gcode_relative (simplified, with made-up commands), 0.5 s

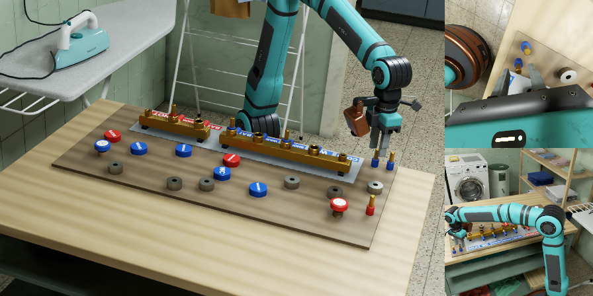R 422 544 70, 0 0 -100, 67 74 0, 38. Base. Camera 2171 1005 1004, -77 -42 -48, -50 86 6

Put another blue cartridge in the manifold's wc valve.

G91 G1 X-0.2 Y-0.6 Z-6.4
